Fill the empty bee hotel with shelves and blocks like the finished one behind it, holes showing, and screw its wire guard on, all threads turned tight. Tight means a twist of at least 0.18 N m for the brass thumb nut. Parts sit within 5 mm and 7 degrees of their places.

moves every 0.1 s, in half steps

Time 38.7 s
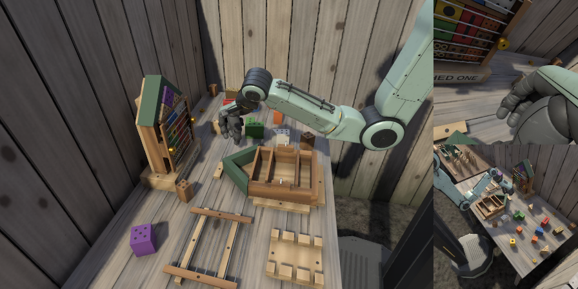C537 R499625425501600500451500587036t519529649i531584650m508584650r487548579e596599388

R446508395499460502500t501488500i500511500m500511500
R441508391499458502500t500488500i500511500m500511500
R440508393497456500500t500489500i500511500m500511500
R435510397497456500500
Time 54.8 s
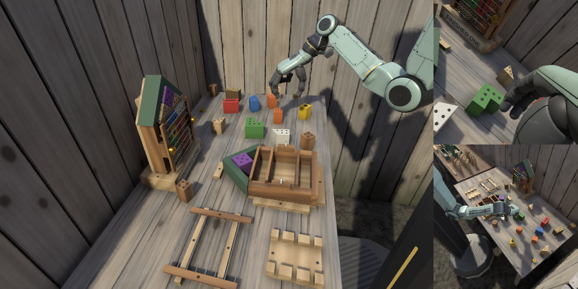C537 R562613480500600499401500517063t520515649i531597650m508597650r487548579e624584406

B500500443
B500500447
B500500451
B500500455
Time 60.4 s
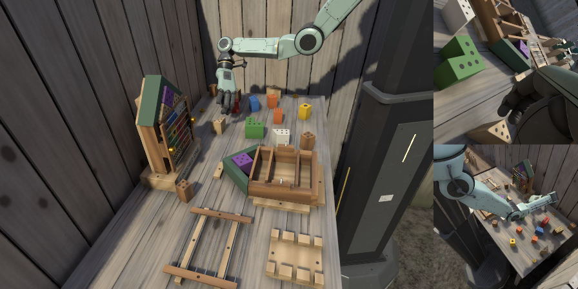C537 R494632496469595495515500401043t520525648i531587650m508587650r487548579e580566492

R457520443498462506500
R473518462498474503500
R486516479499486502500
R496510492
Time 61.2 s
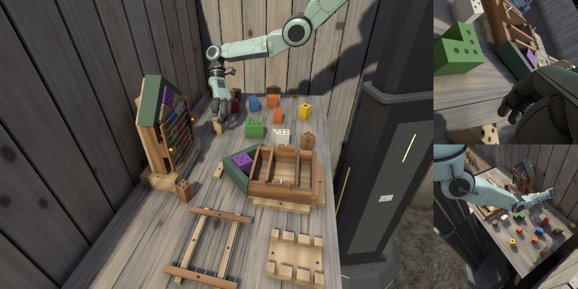C537 R488637486469594488536500407043t520525648i531587650m508587650r487548579e567557491

R503506510
R504508508
R502510504
R502518501
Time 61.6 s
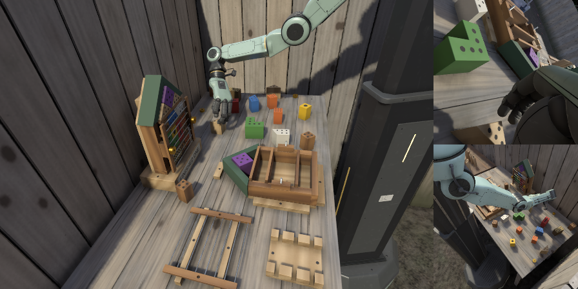C537 R488639487469594487536500407043t520525648i531587650m508587650r487548579e567556492

R500524500
R500524500
R500516500
R500508500
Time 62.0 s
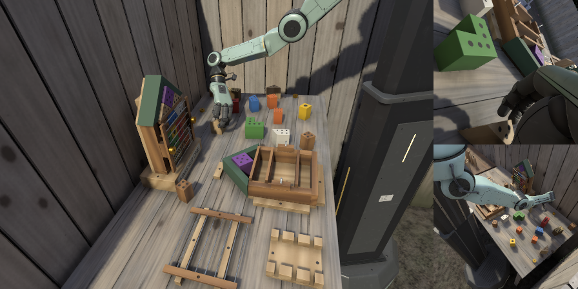C537 R488644487469594487536499407043t520525648i531587650m508587650r487548579e564554493

hold
R500500500
Rt500501500i500498500m500499500
Rt500504500i500495500m500495500
hold
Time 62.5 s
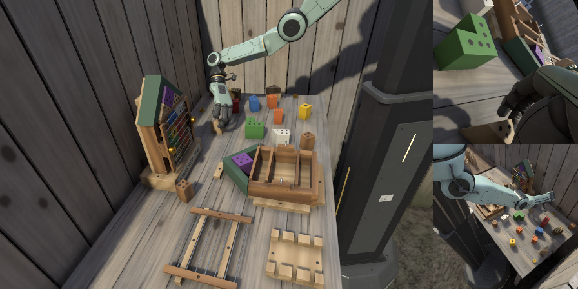C537 R488644487468594488536500407040t520526648i531585650m508586650r487548579e563553494

Rt500504500i500495500m500495500
Rt500503500i500495500m500495500
Rt499503500i500495500
Rt499503500i500495500m500495500
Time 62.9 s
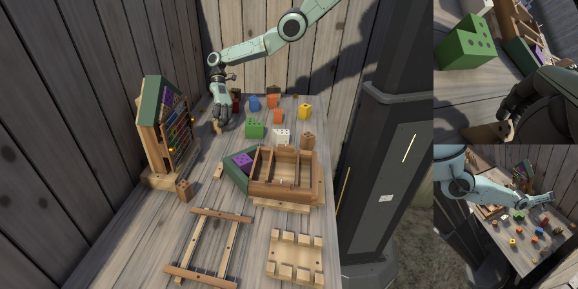C537 R488644487469594488536500407030t520530648i531579650m508580650r487548579e563553494

Rt500499500i500495500m500495500
Rt501504499i500498499m500498499
Rt502514497i499495498m500496498r500500497
Rt502523494i499493497m500493496r500500496
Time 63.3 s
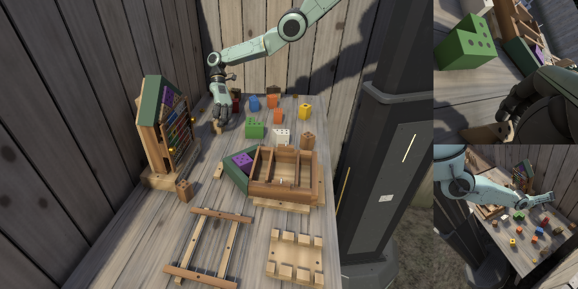C537 R488644487469594488536500407027t520531648i531577650m508578650r487548579e564553494

Rt502523494i499491497m500491496
Ri498489497m500489496r500500497
Rr500500497
Ri498489497r500500497
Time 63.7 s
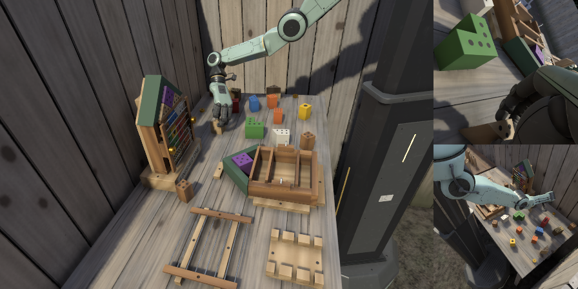C537 R488644487469594488536500407025t520533648i531577650m508578649r487548574e563553494

Rr500501497
Rr500501497
R500498500
R500490500r500501497
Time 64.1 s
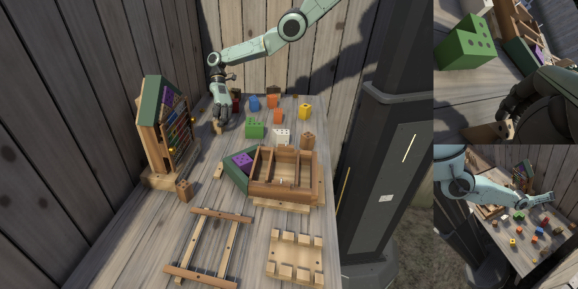C537 R488644487469594488536500407025t520533648i531577650m508577649r487549570e564553494

R501482496
R502474481501508498500
R504472465502516497500r500502499
R507470450502522494500
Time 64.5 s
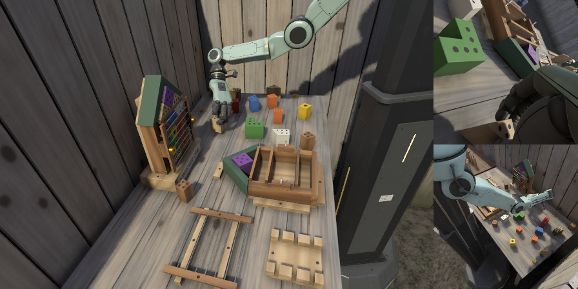C537 R488639484469595491530500405025t520533648i531577650m508577649r487551568e570560489

R510470443500526493500
R514472438502528491500
R519470432500534490500
R524468428498538489500
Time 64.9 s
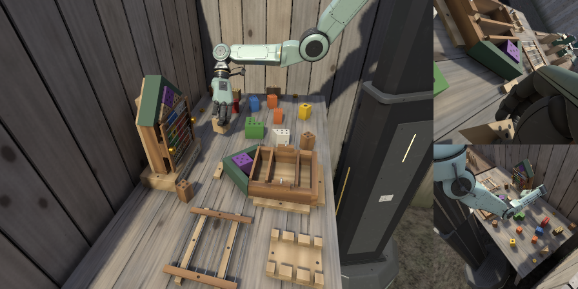C537 R491632470475597498508500400025t520533648i531577650m508577649r487552568e582570480

R532466427498542486500
R539466427498544486500
R550466430497546488500
R559464437495546486500
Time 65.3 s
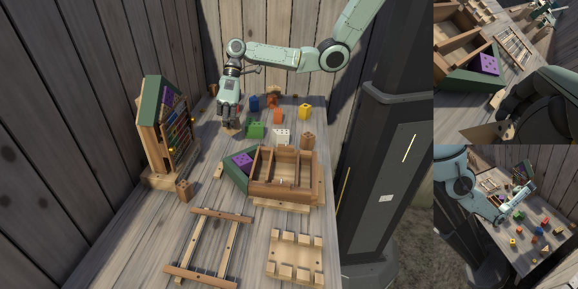C537 R501624455485599504475501403025t520533648i531577650m508577649r487552568e597578472

R567464443494546485500
R571466448492546487500
R570470460491542488500
R562476471492534491500
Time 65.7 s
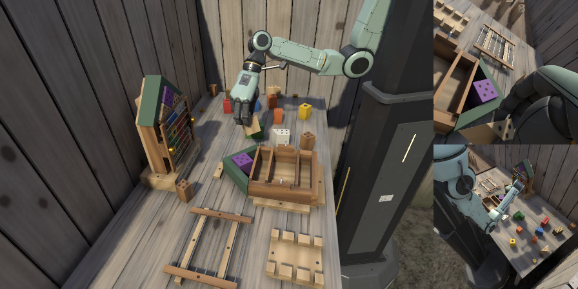C537 R517617444496600503444500417025t520533648i531577650m508577649r487552568e614583468

R544484481495524494500
R528490489496514495500
R514494495
R503498500498502499500
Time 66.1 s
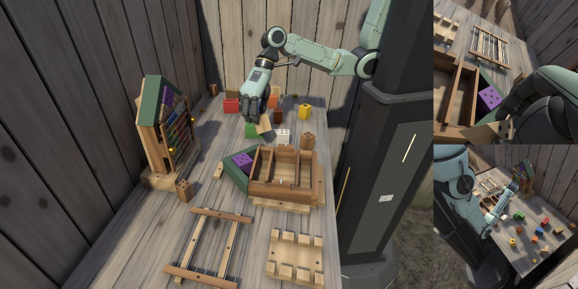C537 R524614441499600500434500425025t520533648i531577650m508577649r487552568e622584467

hold
hold
B500500501
B500500508
